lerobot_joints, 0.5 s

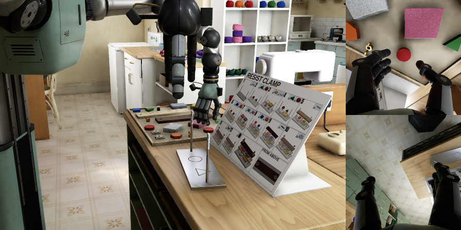R joints 150 56 -139 113 -83 29 46, 455 -370 342, 0 0 -100, 0 100 0, 126, tips 0 -75 145, 23 74 147, 0 74 147, -23 74 147. L joints 98 41 -125 88 -60 8 7, 558 300 64, -1 -2 -100, 65 76 -2, 57, tips 0 38 145, 23 -36 146, 0 -36 146, -23 -36 146. Torso joints 815. Base. Camera 471 -995 461, -4 96 -28, 100 5 0
{"right_j1.pos": 149.7, "right_j2.pos": 55.7, "right_j3.pos": -138.9, "right_j4.pos": 113.3, "right_j5.pos": -82.7, "right_j6.pos": 28.7, "right_j7.pos": 45.7, "right_grip.pos": 100, "right_thumb_x.pos": 0.0, "right_thumb_y.pos": -75.3, "right_thumb_z.pos": 145.1, "right_index_x.pos": 23.0, "right_index_y.pos": 73.7, "right_index_z.pos": 146.7, "right_middle_x.pos": 0.0, "right_middle_y.pos": 73.7, "right_middle_z.pos": 146.7, "right_ring_x.pos": -23.0, "right_ring_y.pos": 73.7, "right_ring_z.pos": 146.7, "left_j1.pos": 98.2, "left_j2.pos": 41.0, "left_j3.pos": -125.5, "left_j4.pos": 88.4, "left_j5.pos": -59.6, "left_j6.pos": 8.0, "left_j7.pos": 7.0, "left_grip.pos": 45, "left_thumb_x.pos": 0.0, "left_thumb_y.pos": 38.3, "left_thumb_z.pos": 144.7, "left_index_x.pos": 23.0, "left_index_y.pos": -36.1, "left_index_z.pos": 146.5, "left_middle_x.pos": 0.0, "left_middle_y.pos": -36.1, "left_middle_z.pos": 146.5, "left_ring_x.pos": -23.0, "left_ring_y.pos": -36.1, "left_ring_z.pos": 146.5, "t1.pos": 814.8, "forward.pos": 0.0, "left.pos": 0.0, "turn_left.pos": 0.0}

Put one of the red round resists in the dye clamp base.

{"right_j1.pos": 149.7, "right_j2.pos": 55.7, "right_j3.pos": -138.9, "right_j4.pos": 113.2, "right_j5.pos": -82.7, "right_j6.pos": 28.7, "right_j7.pos": 45.7, "right_grip.pos": 100, "right_thumb_x.pos": 0.0, "right_thumb_y.pos": -75.3, "right_thumb_z.pos": 145.1, "right_index_x.pos": 23.0, "right_index_y.pos": 73.6, "right_index_z.pos": 146.8, "right_middle_x.pos": 0.0, "right_middle_y.pos": 73.6, "right_middle_z.pos": 146.8, "right_ring_x.pos": -23.0, "right_ring_y.pos": 73.6, "right_ring_z.pos": 146.8, "left_j1.pos": 94.8, "left_j2.pos": 40.0, "left_j3.pos": -125.7, "left_j4.pos": 86.1, "left_j5.pos": -57.3, "left_j6.pos": 6.8, "left_j7.pos": 6.2, "left_grip.pos": 45, "left_thumb_x.pos": 0.0, "left_thumb_y.pos": 37.8, "left_thumb_z.pos": 144.7, "left_index_x.pos": 23.0, "left_index_y.pos": -35.5, "left_index_z.pos": 146.9, "left_middle_x.pos": 0.0, "left_middle_y.pos": -35.5, "left_middle_z.pos": 146.9, "left_ring_x.pos": -23.0, "left_ring_y.pos": -35.5, "left_ring_z.pos": 146.9, "t1.pos": 814.8, "forward.pos": 0.1, "left.pos": -0.1, "turn_left.pos": 0.0}
